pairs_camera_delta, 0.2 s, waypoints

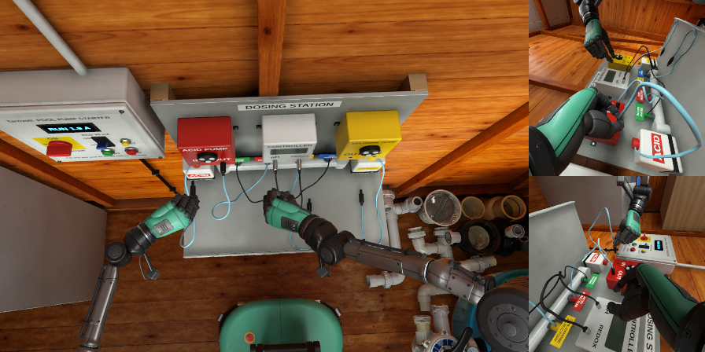R 36 49 916, -4 -57 82, -100 4 -2, 11, tips 15 29 124, 15 65 125, 7 44 74, -10 40 66, -22 39 60. L -194 62 987, 26 -58 78, -87 20 44, 0, tips 15 -40 124, 16 -57 125, 7 -45 64, -10 -43 57, -22 -42 52. Camera 1156, 1 -26 -97

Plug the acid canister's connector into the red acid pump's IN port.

R: position x=+0 y=+0 z=+0 grip=+1 thumb thumb_x=+0 thumb_y=+0 thumb_z=+0 index index_x=+0 index_y=-1 index_z=+0 middle middle_x=+0 middle_y=+0 middle_z=+0 ring ring_x=+0 ring_y=+0 ring_z=+0 little little_x=+0 little_y=+0 little_z=+0 | L: position x=+17 y=-28 z=-6 rotation rx=+0.0 ry=+5.2 rz=-0.1 thumb thumb_x=+2 thumb_y=-10 thumb_z=-3 index index_x=+2 index_y=+10 index_z=-3 middle middle_x=+0 middle_y=+0 middle_z=+0 ring ring_x=-1 ring_y=-1 ring_z=-1 little little_x=+0 little_y=+0 little_z=+0
